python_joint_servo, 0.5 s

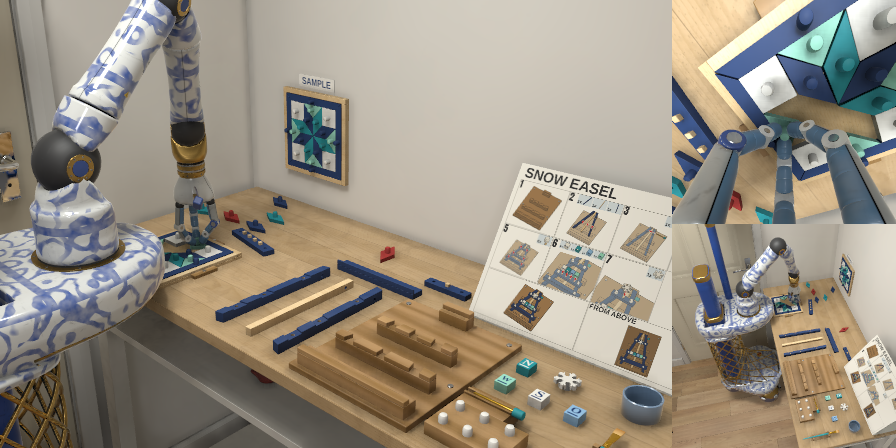R joints 3 36 26 127 -40 24 -64, 401 123 30, 1 0 -100, -50 87 -1, 8, tips 0 -11 146, 11 6 146, -10 6 147. Torso joints 549. Base. Camera -521 -1190 696, 67 64 -37, 69 -72 0
arm.servo_j([0.052, 0.628, 0.457, 2.218, -0.697, 0.422, -1.119])
arm.gripper.move(0.008)
arm.move_thumb(0.000, -0.011, 0.146)
arm.move_index(0.011, 0.006, 0.146)
arm.move_middle(-0.010, 0.006, 0.147)
torso.move(0.549)
base.move(0.000, 0.000, 0.000)

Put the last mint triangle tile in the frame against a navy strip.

arm.servo_j([0.100, 0.586, 0.520, 2.199, -0.645, 0.490, -1.169])
arm.gripper.move(0.032)
arm.move_thumb(0.000, -0.025, 0.146)
arm.move_index(0.022, 0.012, 0.146)
arm.move_middle(-0.021, 0.012, 0.147)
